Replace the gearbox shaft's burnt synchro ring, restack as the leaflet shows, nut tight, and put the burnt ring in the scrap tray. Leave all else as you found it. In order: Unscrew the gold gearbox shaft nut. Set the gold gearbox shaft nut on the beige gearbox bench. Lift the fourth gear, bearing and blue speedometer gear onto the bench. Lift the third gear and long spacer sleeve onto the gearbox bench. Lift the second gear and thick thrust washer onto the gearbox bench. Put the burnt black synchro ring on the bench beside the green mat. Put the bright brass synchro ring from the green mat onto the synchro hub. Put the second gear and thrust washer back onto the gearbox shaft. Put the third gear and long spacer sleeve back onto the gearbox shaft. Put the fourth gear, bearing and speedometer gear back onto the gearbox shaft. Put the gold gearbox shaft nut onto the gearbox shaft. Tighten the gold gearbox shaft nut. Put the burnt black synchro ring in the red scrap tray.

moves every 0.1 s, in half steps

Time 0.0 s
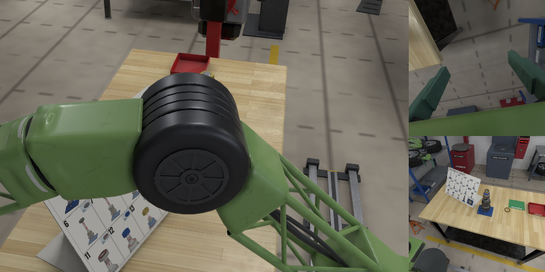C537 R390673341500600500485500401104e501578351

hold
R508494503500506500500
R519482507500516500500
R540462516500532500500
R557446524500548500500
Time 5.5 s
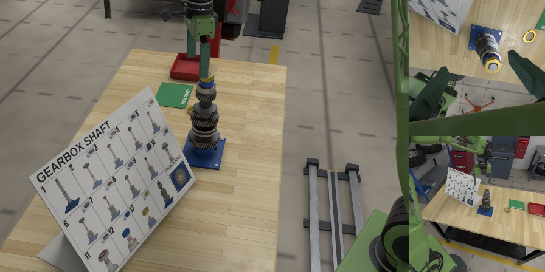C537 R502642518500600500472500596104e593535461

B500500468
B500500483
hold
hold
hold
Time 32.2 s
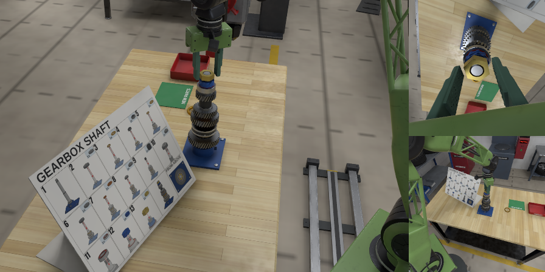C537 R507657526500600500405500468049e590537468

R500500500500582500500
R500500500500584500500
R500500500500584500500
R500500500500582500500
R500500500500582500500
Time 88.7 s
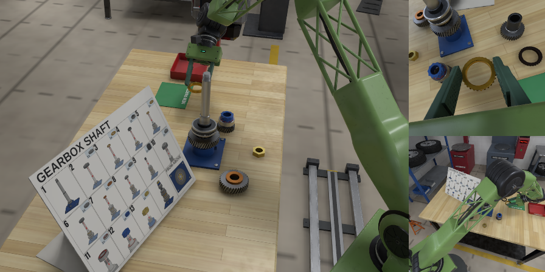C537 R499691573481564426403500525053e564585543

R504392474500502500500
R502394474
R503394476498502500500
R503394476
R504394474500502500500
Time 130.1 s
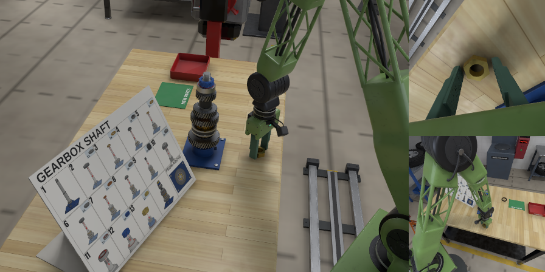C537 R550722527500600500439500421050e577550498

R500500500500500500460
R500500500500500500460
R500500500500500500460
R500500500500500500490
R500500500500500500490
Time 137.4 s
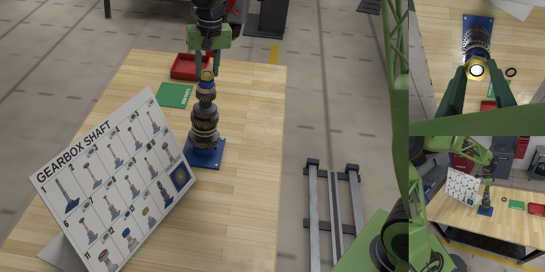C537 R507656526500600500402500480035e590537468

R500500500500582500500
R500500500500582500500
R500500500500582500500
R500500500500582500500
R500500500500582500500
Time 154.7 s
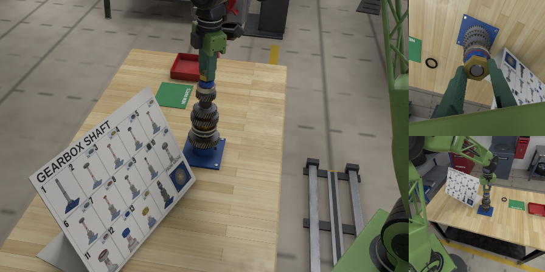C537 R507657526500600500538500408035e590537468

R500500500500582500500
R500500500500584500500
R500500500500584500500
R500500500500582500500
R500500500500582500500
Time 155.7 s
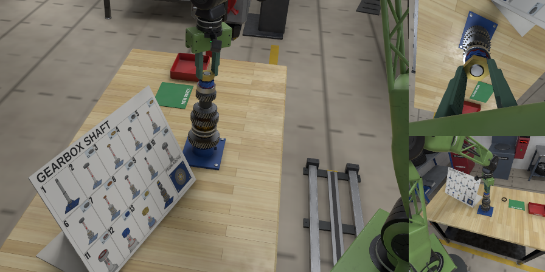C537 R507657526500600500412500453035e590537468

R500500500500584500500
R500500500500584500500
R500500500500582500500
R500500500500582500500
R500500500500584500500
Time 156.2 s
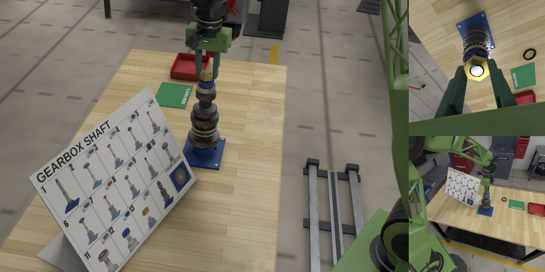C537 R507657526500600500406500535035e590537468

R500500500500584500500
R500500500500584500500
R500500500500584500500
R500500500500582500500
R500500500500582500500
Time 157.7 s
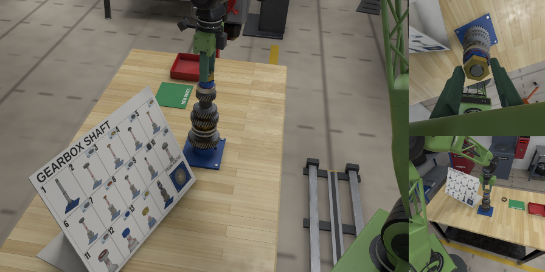C537 R507657526500600500530500595049e590537468

hold
R500500500500492500500
R500500500500462500500
R500500500500432500500
R500500500500420500500
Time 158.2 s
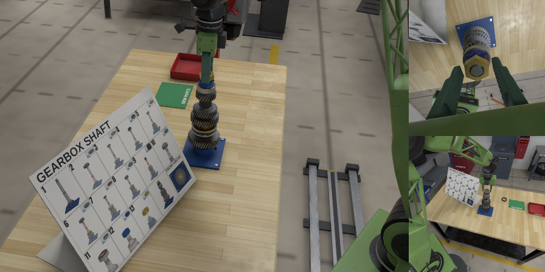C537 R507657526500600500504500600049e590537468

R500500500500418500500
R500500500500418500500
R500500500500416500500
R500500500500416500500
R500500500500418500500
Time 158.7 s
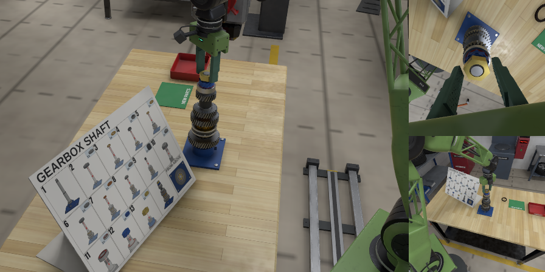C537 R507657526500600500433500574049e590537468

R500500500500418500500
R500500500500416500500
R500500500500416500500
R500500500500418500500
R500500500500418500500
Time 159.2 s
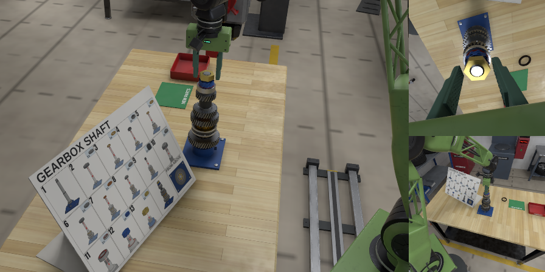C537 R507657526500600500400500507049e590537468

R500500500500418500500
R500500500500416500500
R500500500500416500500
R500500500500418500500
R500500500500418500500
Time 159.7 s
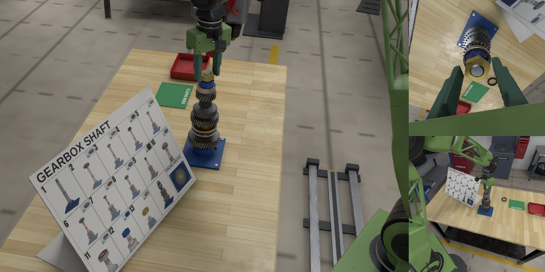C537 R507657526500600500419500441049e590537468

R500500500500418500500
R500500500500416500500
R500500500500416500500
R500500500500418500500
R500500500500418500500
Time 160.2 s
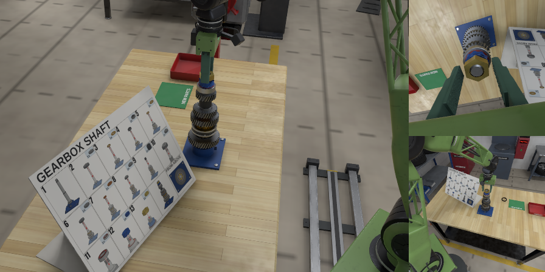C537 R507657526500600500484500401049e590537468

R500500500500416500500
R500500500500416500500
R500500500500418500500
R500500500500418500500
R500500500500418500500
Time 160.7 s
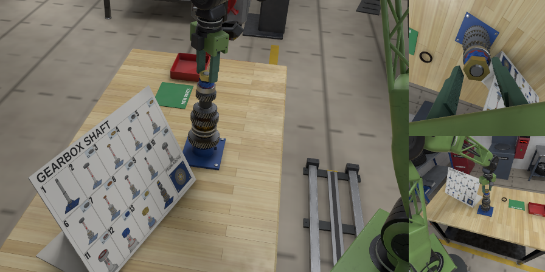C537 R507657526500600500557500418049e590537468

R500500500500418500500
R500500500500416500500
R500500500500416500500
R500500500502418500500
R500500500502418500500
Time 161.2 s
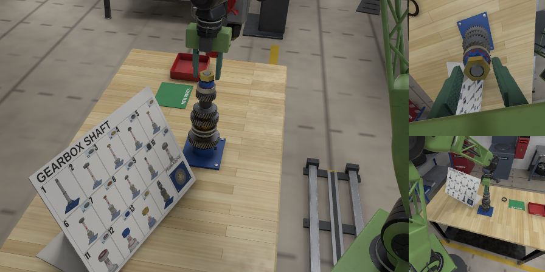C537 R507657526500600500599500489049e590537468

R500500500500430500500
R500500500500462500500
R500500500500488500500
hold
hold
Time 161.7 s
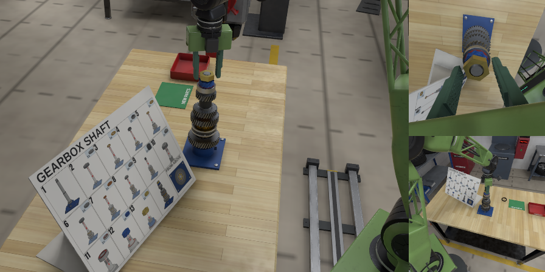C537 R507657526500600500598500522049e590537468

R500500500500500500460
R500500500500500500460
R500500500500500500460
R500500500500500500460
hold
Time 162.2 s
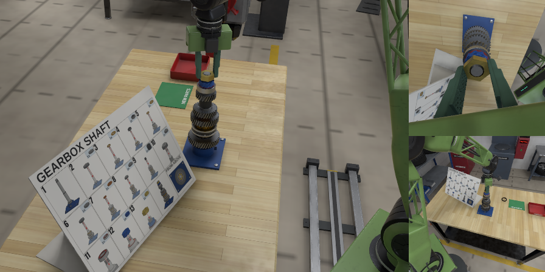C537 R507657526500600500598500522036e590537468

hold
R500500500500514500500
R500500500500546500500
R500500500500572500500
R500500500500582500500
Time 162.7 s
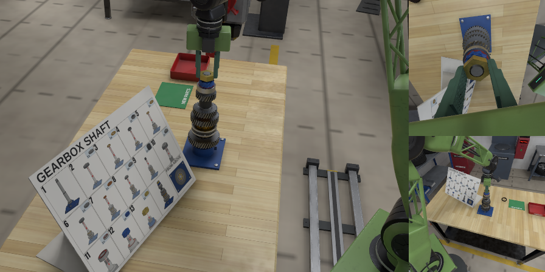C537 R507657526500600500600500500035e590537468

R500500500500582500500
R500500500500582500500
R500500500500584500500
R500500500500584500500
R500500500500582500500
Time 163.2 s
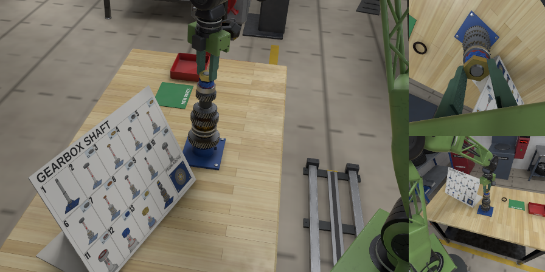C537 R507657526500600500571500430035e590537468

R500500500500582500500
R500500500500584500500
R500500500500584500500
R500500500500582500500
R500500500500582500500
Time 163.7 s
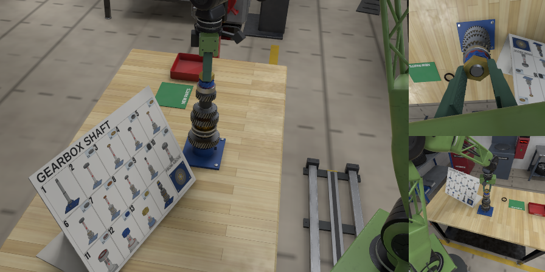C537 R507657526500600500502500400035e590537469

R500500500500584500500
R500500500500584500500
R500500500500584500500
R500500500500582500500
R500500500500582500500
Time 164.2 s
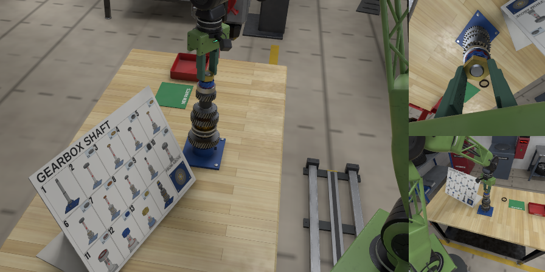C537 R507657526500600500426500432035e590537469

R500500500500584500500
R500500500500584500500
R500500500500584500500
R500500500500582500500
R500500500500582500500
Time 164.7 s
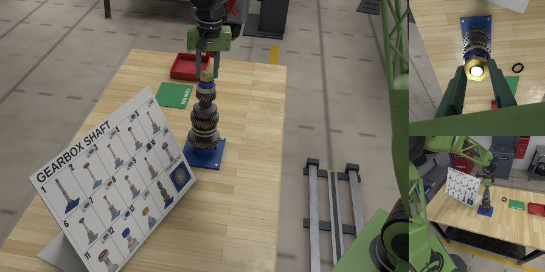C537 R507657526500600500400500496035e590537469

R500500500500584500500
R500500500500584500500
R500500500500582500500
R500500500500582500500
R500500500500584500500
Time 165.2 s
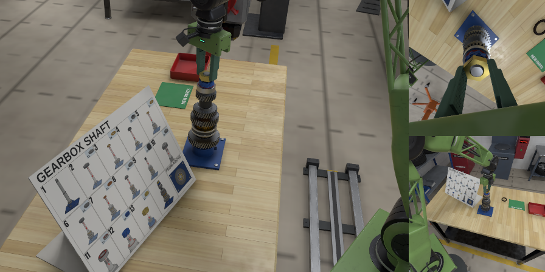C537 R507657526500600500431500572035e590537468

R500500500500584500500
R500500500500584500500
R500500500500582500500
R500500500500582500500
R500500500500584500500
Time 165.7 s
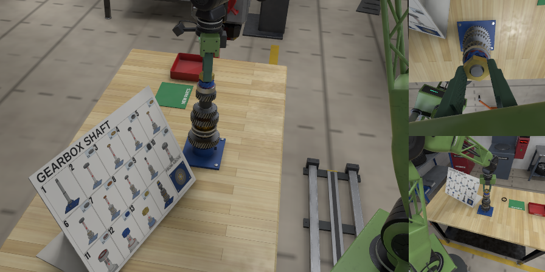C537 R507657526500600500501500600035e590537468

R500500500500566500500
R500500500500532500500
hold
hold
R500500500500500500514
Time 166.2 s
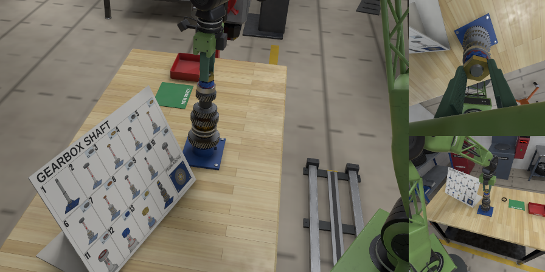C537 R507657526500600500531500595035e590537468

hold
hold
hold
R500500500500494500500
R500500500500466500500
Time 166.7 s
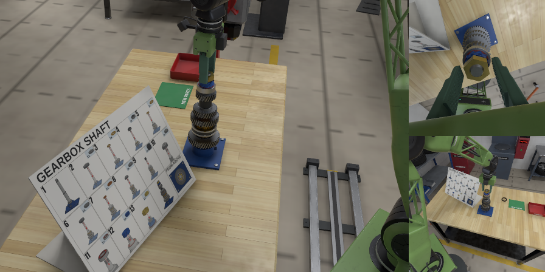C537 R507657526500600500529500596049e590537468

R500500500500434500500
R500500500500420500500
R500500500500416500500
R500500500500416500500
R500500500500418500500
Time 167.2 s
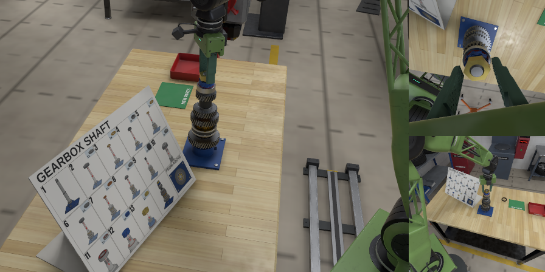C537 R507657526500600500468500595049e590537468

R500500500500418500500
R500500500500416500500
R500500500500416500500
R500500500500418500500
R500500500500418500500
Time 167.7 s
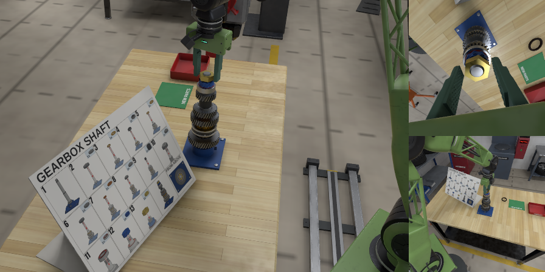C537 R507657526500600500408500538049e590537468

R500500500500418500500
R500500500500416500500
R500500500500416500500
R500500500500418500500
R500500500500418500500
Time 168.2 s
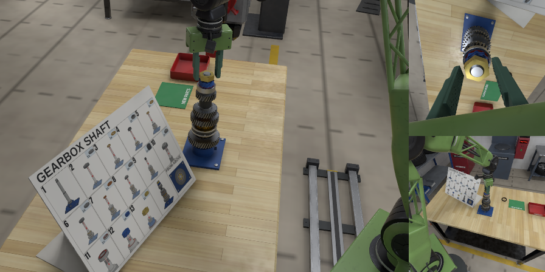C537 R507657526500600500407500463049e590537468

R500500500500416500500
R500500500500416500500
R500500500500418500500
R500500500500418500500
R500500500500418500500
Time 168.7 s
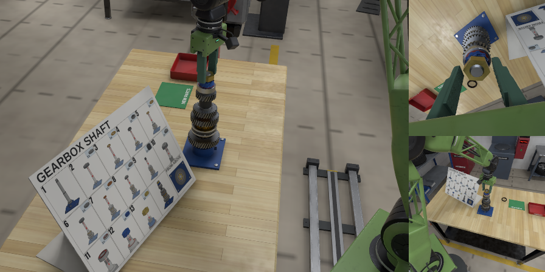C537 R507657526500600500460500408049e590537469

R500500500500416500500
R500500500500416500500
R500500500500418500500
R500500500500418500500
R500500500502418500500
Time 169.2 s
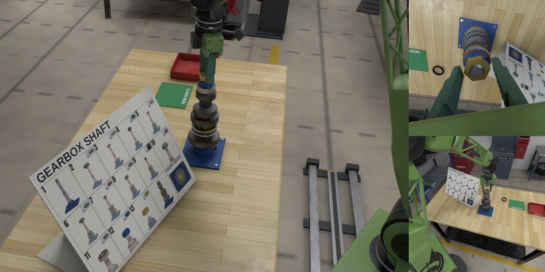C537 R507657526500600500535499406049e590537469

R500500500502416500500
R500498500500416500500
R500500500500418500500
R500500500500418500500
R500500500500416500500
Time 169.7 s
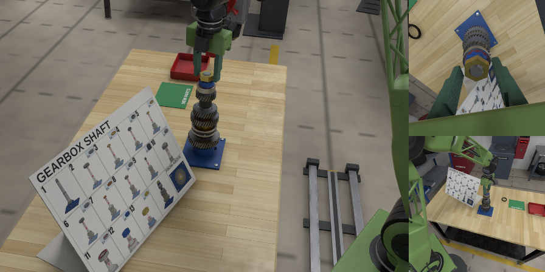C537 R507657526500600500591500458049e590537468

R500500500500416500500
R500500500500418500500
R500500500500428500500
R500500500500458500500
R500500500
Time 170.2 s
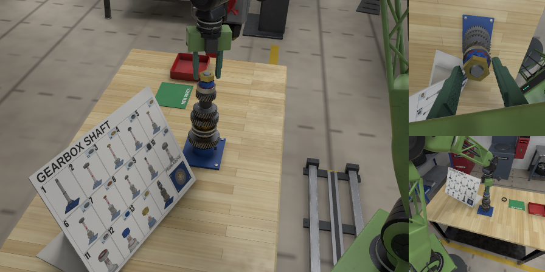C537 R507657526500600500598500521049e590537468

hold
hold
R500500500500500500460
R500500500500500500460
R500500500500500500460
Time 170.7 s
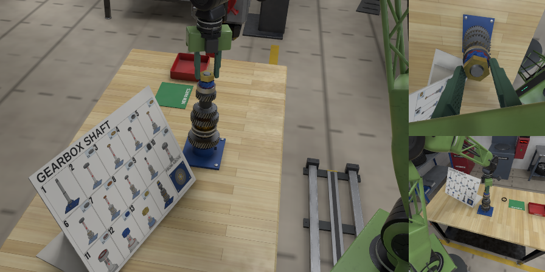C537 R507657526500600500598500522036e590537468

R500500500500500500460
hold
hold
R500500500500510500500
R500500500500540500500
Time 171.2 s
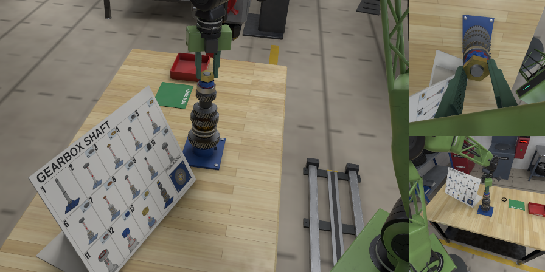C537 R507657526500600500599500515035e590537468

R500500500500568500500
R500500500500580500500
R500500500500582500500
R500500500500582500500
R500500500500582500500
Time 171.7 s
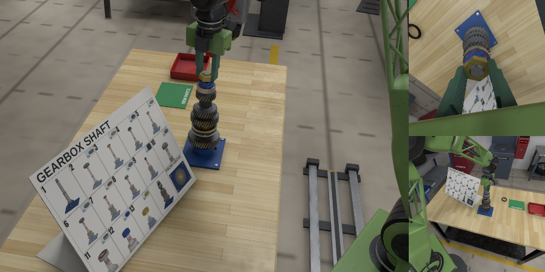C537 R507657526500600500583500444035e590537468

R500500500500582500500
R500500500500582500500
R500500500500582500500
R500500500500582500500
R500500500500582500500
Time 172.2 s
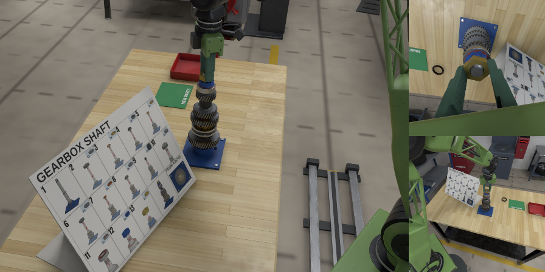C537 R507657526500600500522500402035e590537468

R500500500500582500500
R500500500500582500500
R500500500500582500500
R500500500500582500500
R500500500500582500500
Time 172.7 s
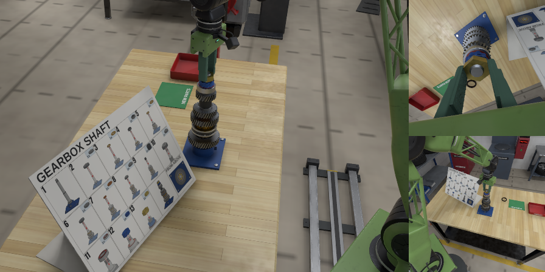C537 R507658526500600500455500411035e590537469

R500500500500582500500
R500500500500582500500
R500500500500582500500
R500500500500582500500
R500500500500582500500
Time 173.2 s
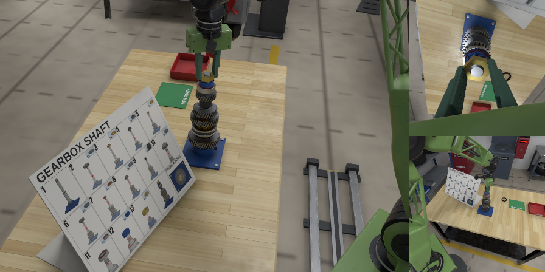C537 R507658526500600500403500474035e590537469

R500500500500582500500
R500500500500580500500
R500500500500580500500
R500500500500582500500
R500500500500582500500
